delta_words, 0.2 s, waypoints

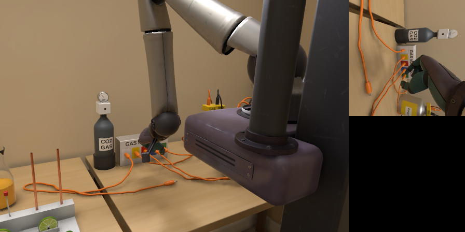R -46 352 865, 35 72 60, -85 -3 53, 11, tips 15 29 124, 15 66 125, 6 44 74, -10 40 66, -22 39 60. Base. Camera 1253, 1 25 97, 100 -4 0

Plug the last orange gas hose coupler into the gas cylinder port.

R right 40 down 50 near 30 tipaway 1 cw 31 tipright 1 close 1t501500500i499500500m500500500r500501499l500500500 B500500500
